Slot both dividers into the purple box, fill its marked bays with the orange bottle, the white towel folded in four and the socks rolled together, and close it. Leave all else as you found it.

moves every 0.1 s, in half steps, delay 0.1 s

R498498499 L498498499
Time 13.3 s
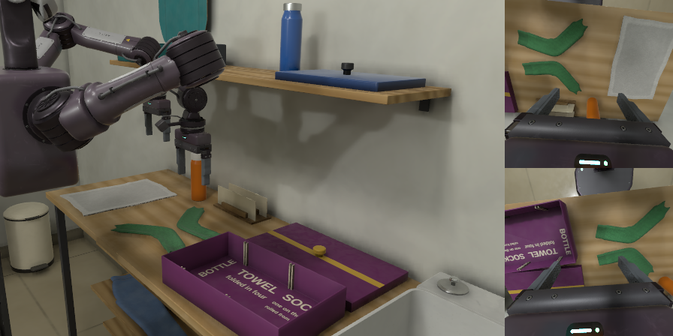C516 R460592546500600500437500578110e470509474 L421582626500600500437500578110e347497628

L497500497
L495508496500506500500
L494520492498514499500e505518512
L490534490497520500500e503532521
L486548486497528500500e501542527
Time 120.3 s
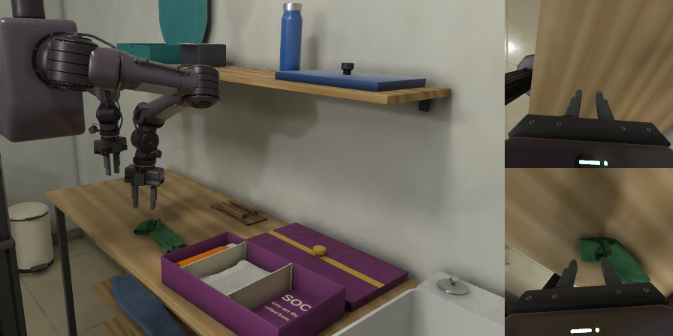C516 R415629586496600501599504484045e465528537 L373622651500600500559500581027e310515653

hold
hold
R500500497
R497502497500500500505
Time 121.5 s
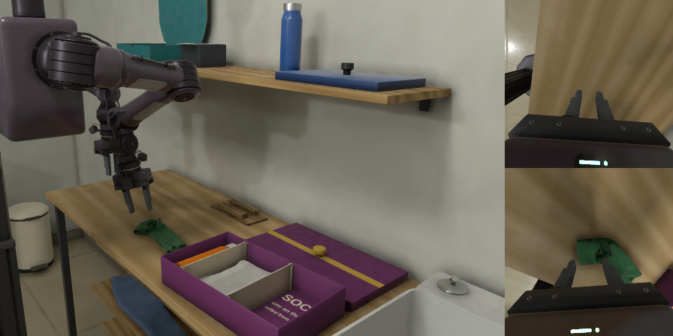C516 R414633586522598496596478484050e450527553 L374622650500600500559500581027e310515653

R501530498498500483500e459524521
R500542497499500489500e465540510
R500542497
R500536497
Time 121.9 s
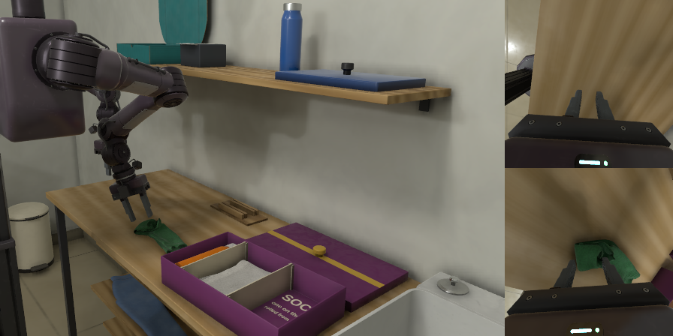C516 R414640586533594494593466485050e442533558 L374622650500600500559500581027e310515653

R500528497
R500520497
R500510497
hold
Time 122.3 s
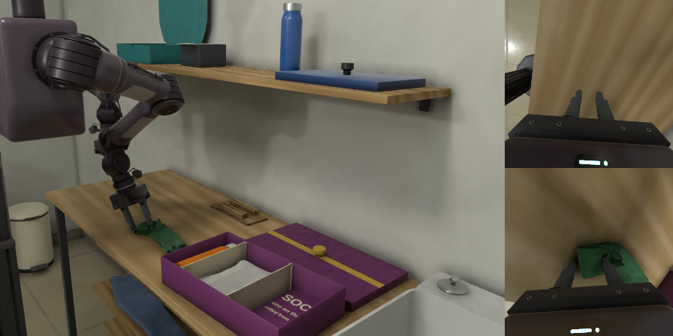C516 R414646586533594494593466485049e440537558 L374622650500600500559500581027e310515653

hold
hold
R503508497500500500460
R503510497500500500460
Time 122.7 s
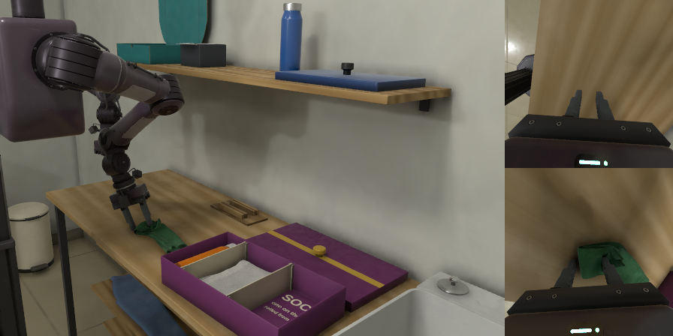C516 R414646586533594494593467485049e440537557 L374622650500600500559500581027e310515654

R503512497500500497460
R503514497
R503516497
R514512496501500496466e497518495
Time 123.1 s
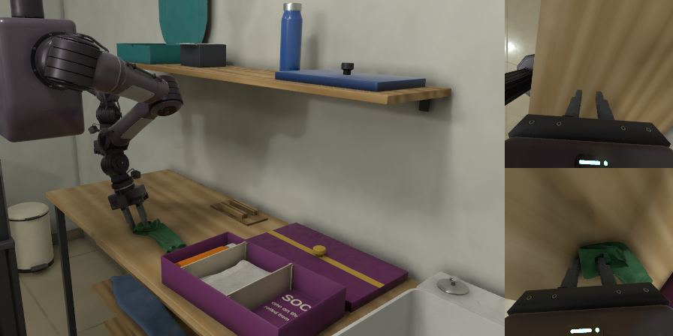C516 R412647586532594494593467485027e439537558 L373622650500600500559500581027e310515654

R511508496500500497500e501516493
hold
hold
R501502496
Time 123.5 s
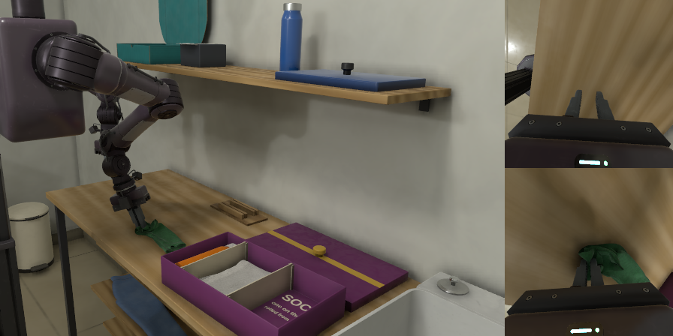C516 R414648586534594494593466485006e439539557 L374622650500600500559500581027e310515654

R502488494503502503500
R508472491505508509500
R519454487510518519500
R525444482517526527500
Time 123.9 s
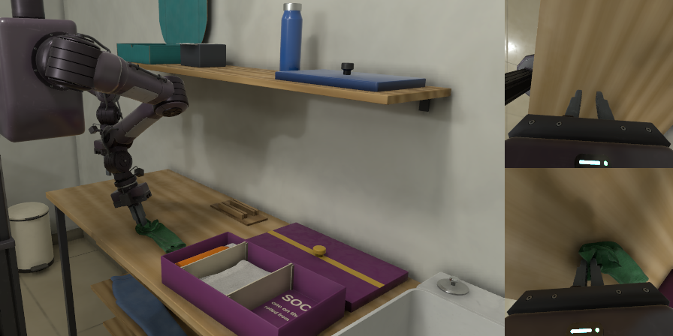C516 R415644585529596495593471480006e443537555 L374622651500600500559500581027e310515654

R528448479523532535500
R529460477524536540500e603486378
R531470479524538540500e588498362
R532480477525538539500
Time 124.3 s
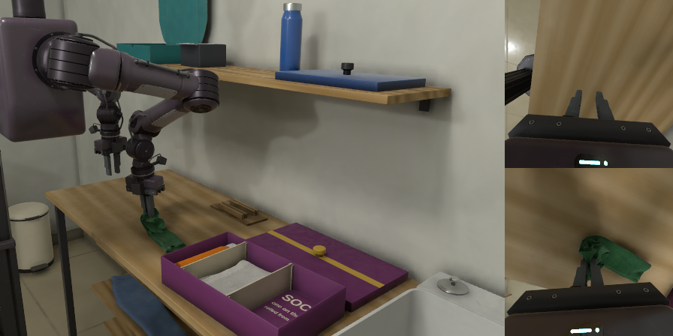C516 R422634581503600508589500454006e466531535 L374622650500600500559500581027e310515653

R532492477525538539500
R531502479524538540500
R531516479522536539500
R529530480522532533500
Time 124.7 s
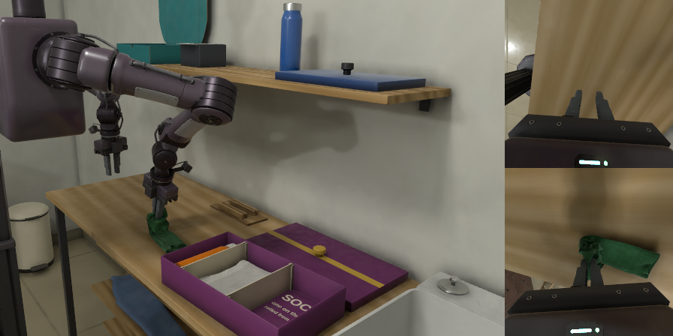C516 R428633577479594528567534434006e477533504 L374622650500600500559500581027e310515653

R523536485517524524500
R512532492510512513500
R503518497
R500506497500502500500
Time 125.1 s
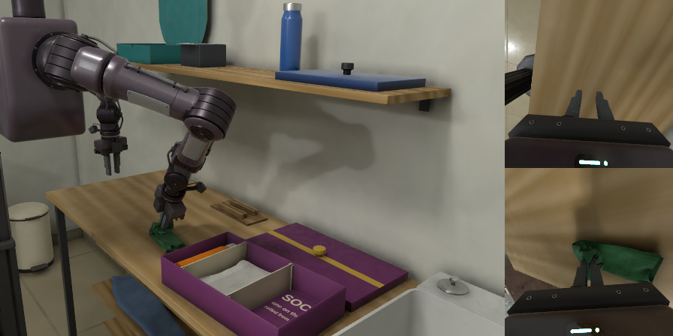C516 R433640575470587540551550430005e476537488 L374622650500600500559500581027e310515653

hold
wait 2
R500498497500500500540
hold
hold
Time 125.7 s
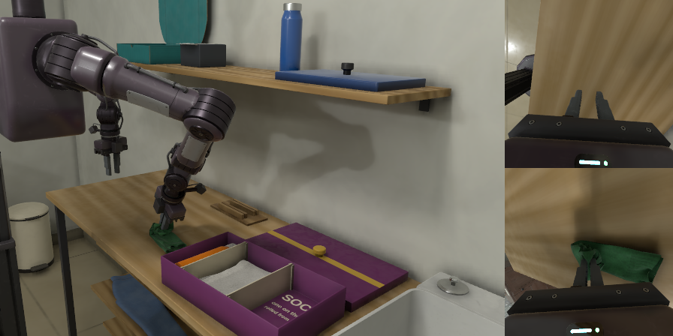C516 R433640575471587540551550430005e475538488 L374622650500600500559500581027e310515653

hold
hold
hold
hold
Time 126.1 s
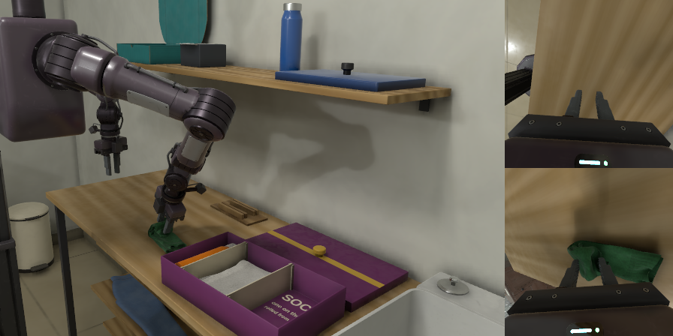C516 R433640575471587540551550430044e475538488 L374622650500600500559500581027e310515653

hold
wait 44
R500498497
R507498488
R513498477
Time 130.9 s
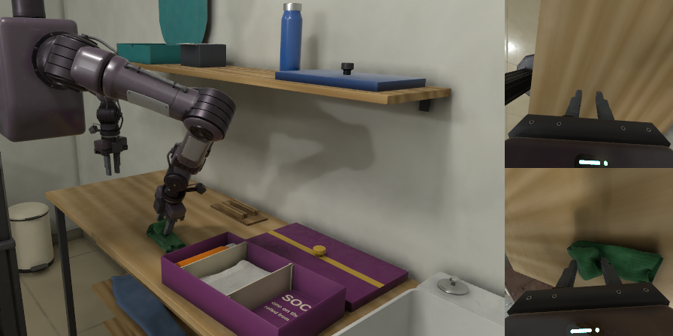C516 R433640575471587540551550430045e475538487 L374622650500600500559500581027e310515653

R515484476492500494500
R510466482482500488500
R493458505470500480500
R477462525460500473500e507480636
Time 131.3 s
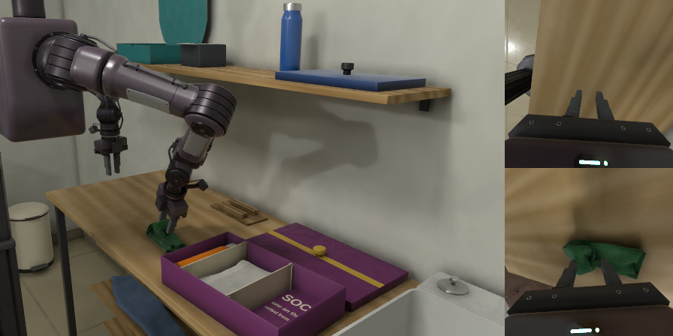C516 R435636570475590535553543427045e476534486 L374622650500600500559500581027e310515653

R468468539460500470500
R467476540465500474500
R473484530474500481500
R480488518483500486500
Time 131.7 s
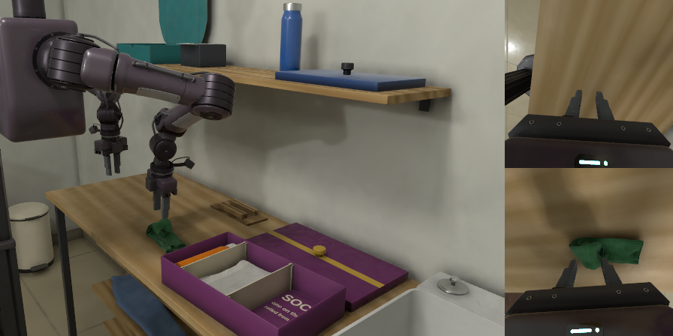C516 R430630578493599508558511419045e475531517 L374622651500600500559500581027e310515653

R491492505491500492500
hold
hold
hold
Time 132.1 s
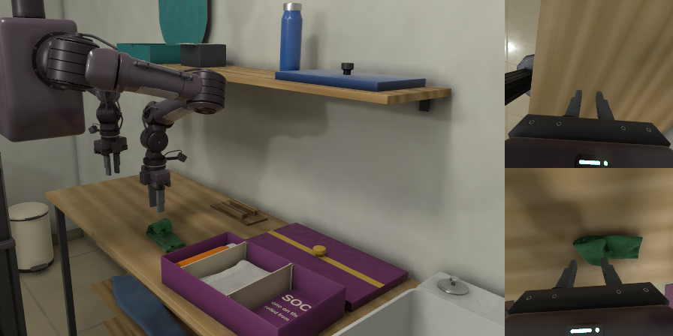C516 R427628580500600500558500419045e470531527 L374622650500600500559500581027e310515653

hold
hold
hold
R498500499
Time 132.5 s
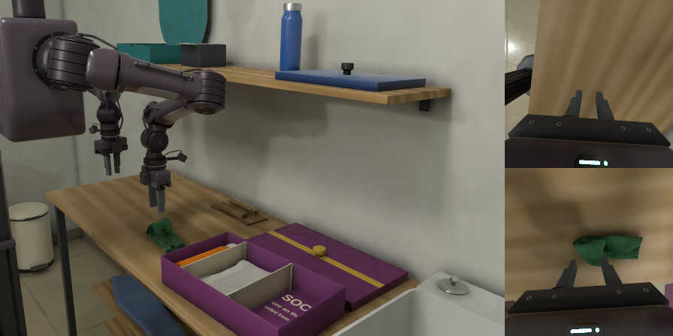C516 R427628580500600500558500419045e470531528 L374622650500600500559500581027e310515653

hold
R500500497
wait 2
R498506499494500495505e487492528
R496510502488500490500e474492551
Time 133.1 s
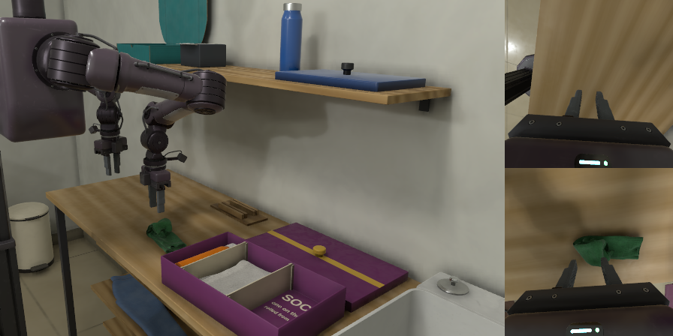C516 R427629580500600499558499419045e470531528 L374622650500600500559500581027e310515653

R496512505485500487500e465488562
R496514505483500489500e458482567
R499514504485500487500e454480566
R497514503483500486500e446490562
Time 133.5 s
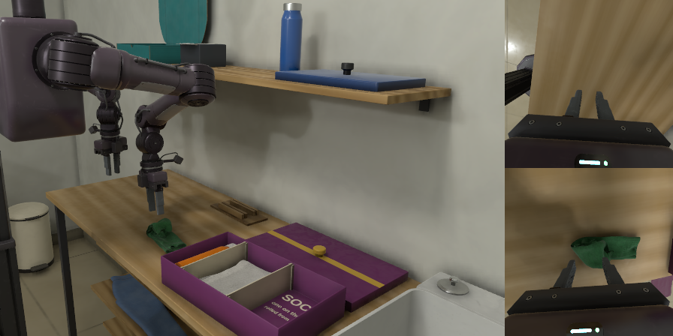C516 R426632582509599487558484420050e463528540 L374622651500600500559500581027e310515653

R497514503482500488500e442496558
R497518503483500489500e442504551
R499530502488500490500
R497542500492500494500
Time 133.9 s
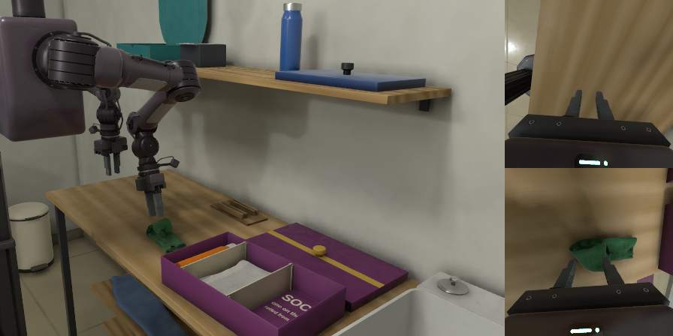C516 R426636583518595475555469423050e451527553 L374622650500600500559500581027e310515654

R498542499
R500536497e483532502
R500528497e487528500
R500520497
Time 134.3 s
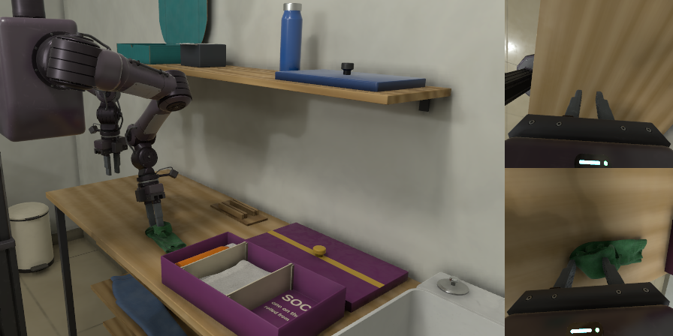C516 R426645584520594472555466424050e445534555 L374622650500600500559500581027e310515653

R500510497
R500508497
hold
hold
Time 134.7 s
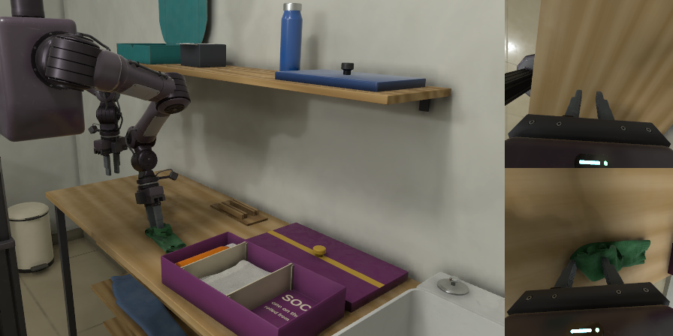C516 R426646584520594473555466423049e444535555 L374622650500600500559500581027e310515654

R500508497500500500490
R500510497498500499490
R501512496498500499490
R501516496
hold
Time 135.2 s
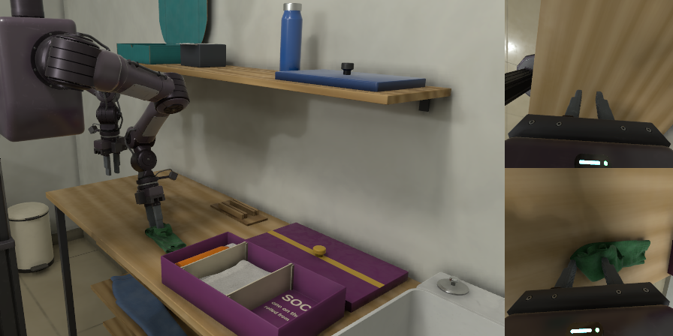C516 R426646584521594473555466424048e444535555 L374622650500600500559500581027e310515654

R501518496499500502500
hold
hold
R502516494497500500490
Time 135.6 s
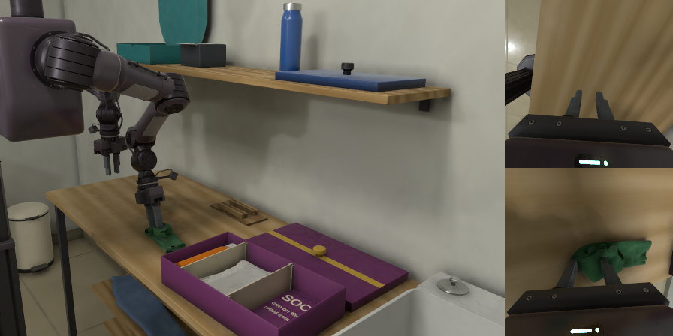C516 R425647584520594474555467423039e444535555 L374622650500600500559500581027e310515654

R505510488497500500490
R507494485502502501490
R508472481506502505490
R513450475517502511490
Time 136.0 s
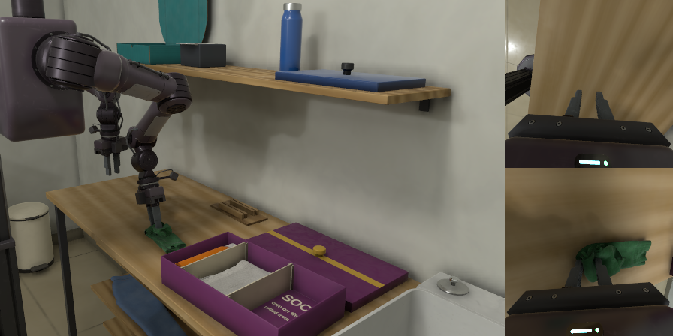C516 R426646583519595475555469423019e446535554 L374622651500600500559500581027e310515654

R520438467527504517491
R525444461538506523493e611442384
R526454456544506528495e601450355
R525468454544506531495e584468328
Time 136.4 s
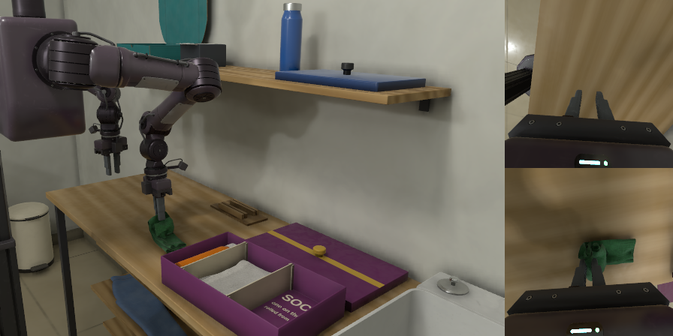C516 R431634576504600497555495417009e466524537 L374622650500600500559500581027e310514653

R524480452546506533500
R525496454547506531500
R526518456547506531500e496538307
R525534461539504525500e477548352
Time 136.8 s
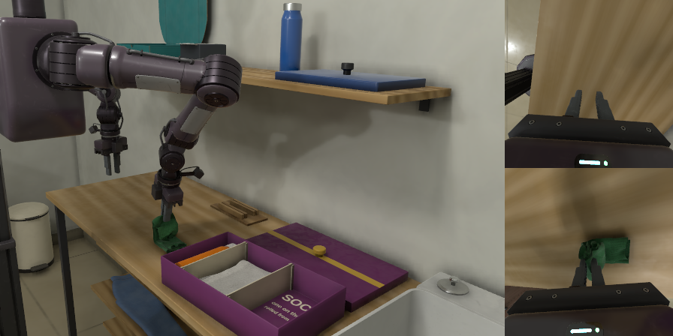C516 R436631567481593531548536420008e480521497 L374622650500600500559500581027e310515653

R520540472525504513500e478538420
R509530489512502505500e487528471
R503516497e497512495
hold
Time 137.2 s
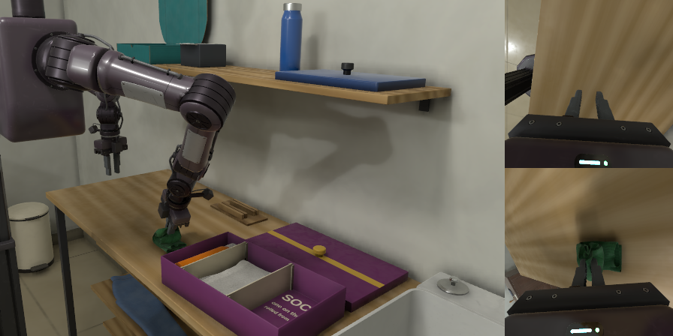C516 R440638562474585546542553426008e476529476 L374622650500600500559500581027e310515653

hold
hold
R498498496502500501500
R498498499502500501537
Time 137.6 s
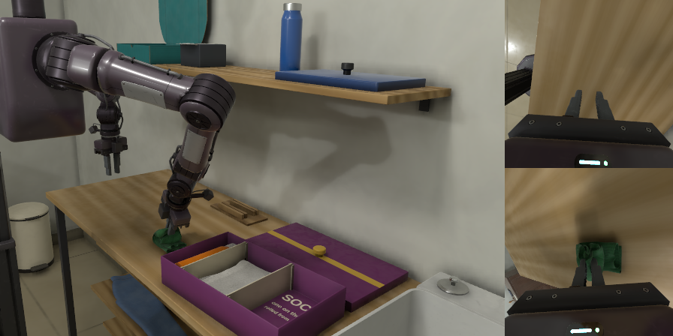C516 R440638562474585546542553426008e476529476 L374622650500600500559500581027e310515653

R498500499
hold
hold
hold
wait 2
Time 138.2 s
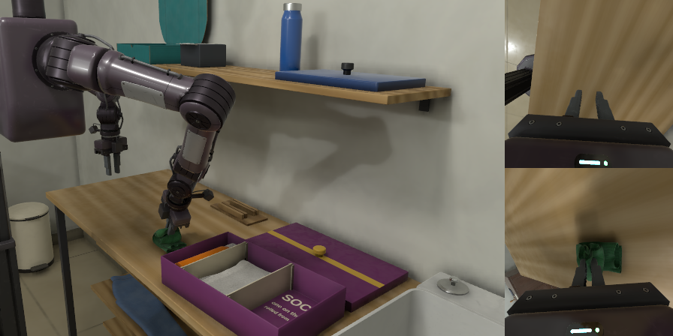C516 R440638562474585546542553427008e475530475 L374622650500600500559500581027e310515653

hold
hold
hold
hold
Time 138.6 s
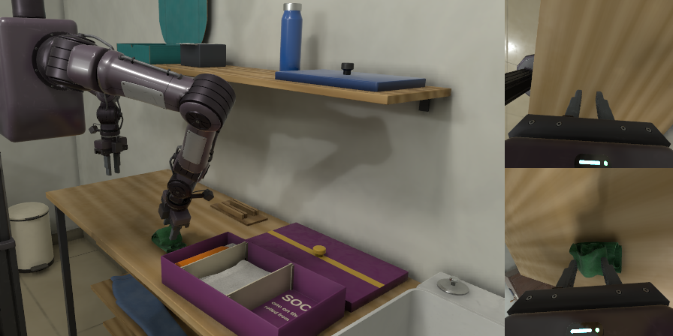C516 R440638562474585546542553427045e475530475 L374622650500600500559500581027e310515653

R498498499
R502498491
R509500479
R513490475494500498500
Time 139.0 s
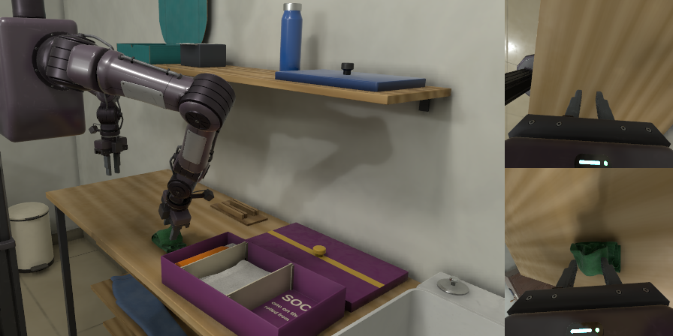C516 R440638561474585546542553427045e475529475 L374622650500600500559500581027e310515653

R511472478484500492500
R501464496471500484500
R485464521461500478500
R476470542456500474500
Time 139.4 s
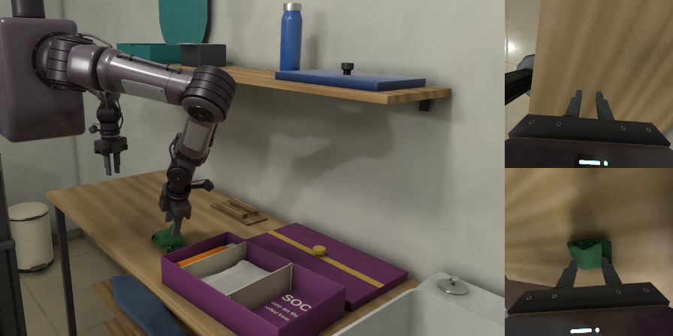C516 R441633559481593533546538419045e476526475 L374622650500600500559500581027e310515653

R472480550456498474500
R473488545464500478500e486496668
R477490531474500484500e478494624
R487492515486500491500
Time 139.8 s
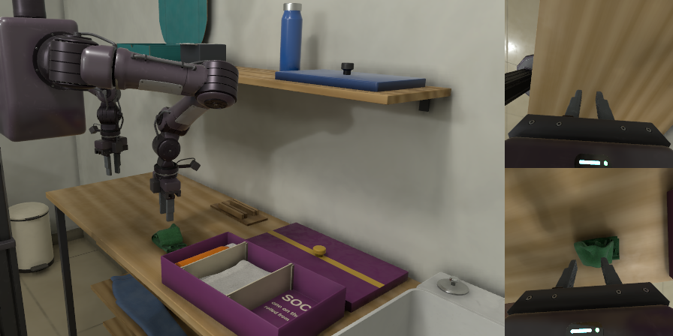C516 R436629569497600504550505413045e478524510 L374622651500600500559500581027e310515653

R493496502495500496500
hold
R500500497500500500500
hold
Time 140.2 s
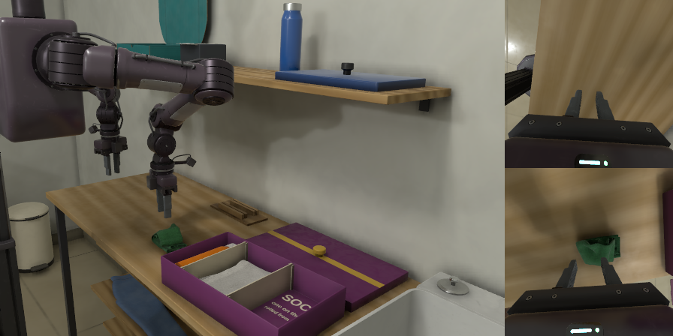C516 R435628570500600500550500413045e475524519 L374622650500600500559500581027e310515653

R498504499496500499505
R497510497489500494500
R496512499486500491500
R494514501482500490500
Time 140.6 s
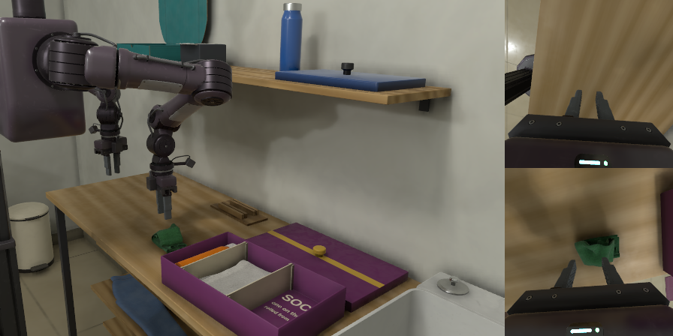C516 R435630570503600495549494413050e474524522 L374622650500600500559500581027e310515653

R494514501482500490500
R493514499483500489500e464508559
R494514498482500488500e458496567
R497516497480500489500e452494567
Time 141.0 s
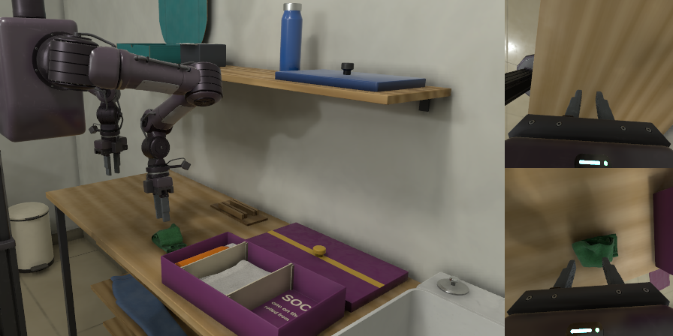C516 R433633571511598481548478415050e468527534 L374622650500600500559500581027e310515653

R497524500484500492500e454502556
R496538499489500494500
R497544497494500495500
R500538497
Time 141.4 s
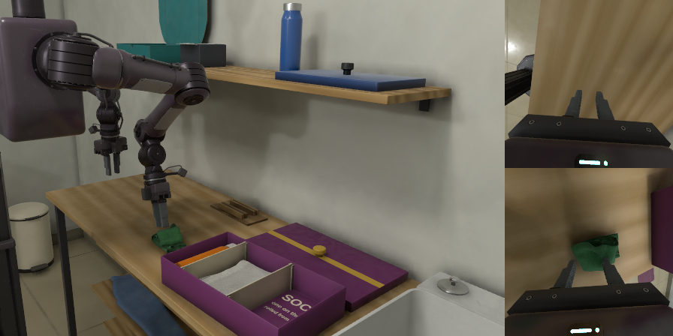C516 R432640571516594470547466418050e458528546 L374622651500600500559500581027e310515653

R500530497
R500526497
R500518497
hold
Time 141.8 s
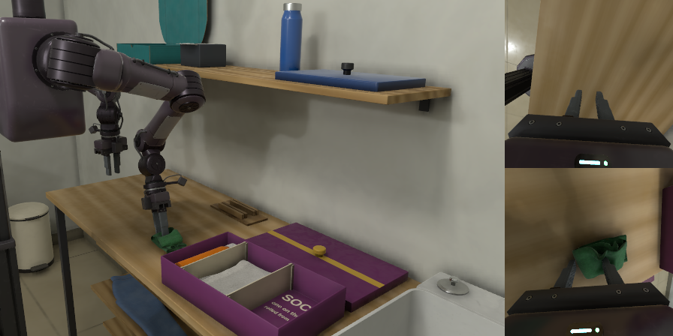C516 R433646571517594470546465418049e455533548 L374622650500600500559500581027e310515653

hold
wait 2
R500508497500500500490
R500510497500500500490
R501512496500500500490
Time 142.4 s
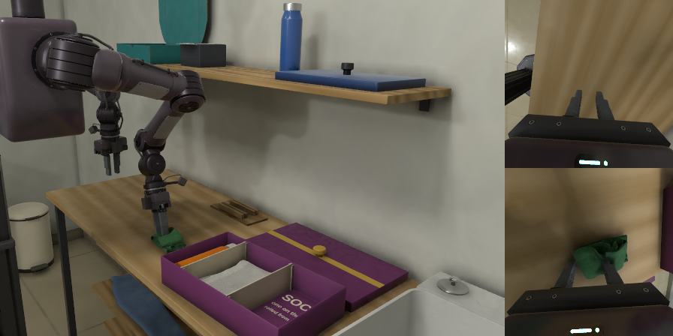C516 R433646571517594470547466418049e455533547 L374622650500600500559500581027e310515654

R501514496
R502516494498500499490
R505514488497500497490
R506514487497500497490
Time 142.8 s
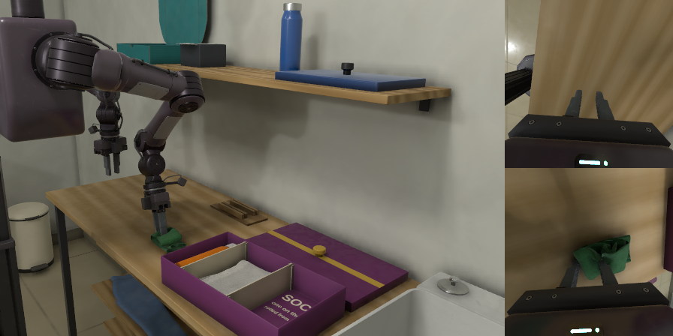C516 R432647572516595472547467418036e455533547 L373622651500600500559500581027e310515654

R508510484496500499490
R508510481496500499490
R507504485498500499490
R507488485504500501491
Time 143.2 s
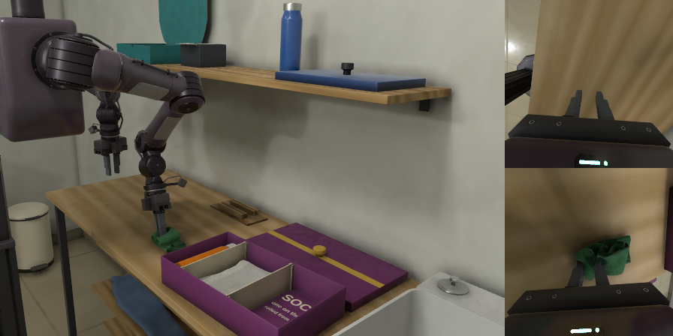C516 R432647572516595471547467418019e455534547 L374622650500600500559500581027e310515654

R506470487515500507494
R511456478530500517495
R514448470545500527500e599438367
R517454467553500530500e585444340
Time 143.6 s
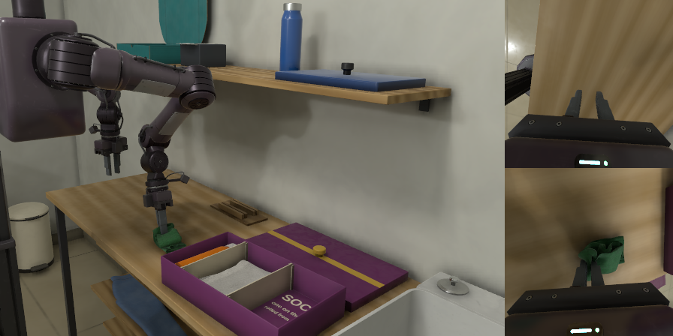C516 R434642569510598482548480415007e465528537 L374622651500600500559500581027e310515653

R514466467553500530500e564464319
R513480469554500532500e533490309
R513492469556500533500e505510302
R513508475548500527500e484530344
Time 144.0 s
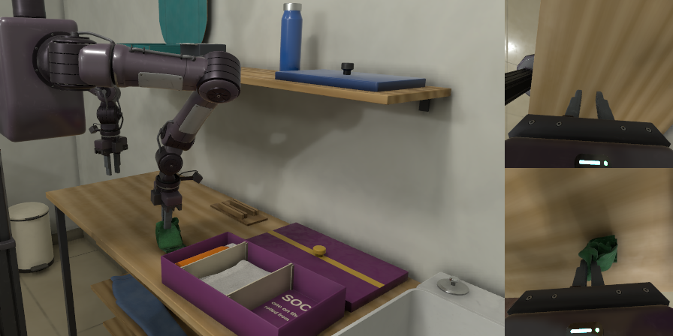C516 R438635562487597522548525416007e480520499 L374622650500600500559500581027e310515653

R512524482534500518500e478538404
R506522489518500510500e484530456
R501510496e495512488
hold
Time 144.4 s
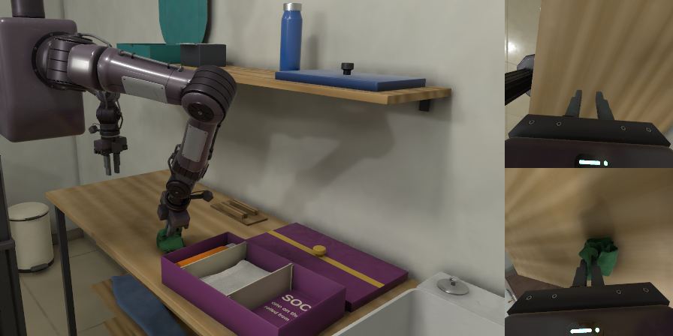C516 R440638558474585546542552426007e476526475 L374622650500600500559500581027e310515653

hold
hold
hold
hold
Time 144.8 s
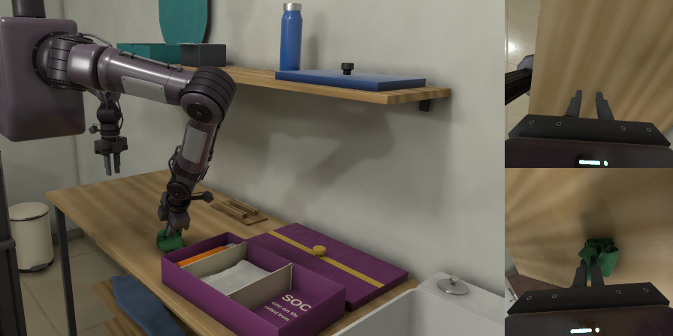C516 R440638558474585546542553426007e476526475 L374622650500600500559500581027e310515653

hold
hold
R501500498500500500538
hold
R498498499e498506493
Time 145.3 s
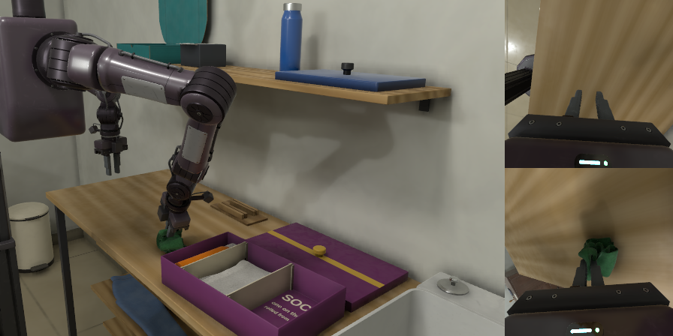C516 R440638558474585546542553426007e476526475 L374622650500600500559500581027e310515653

hold
hold
hold
hold
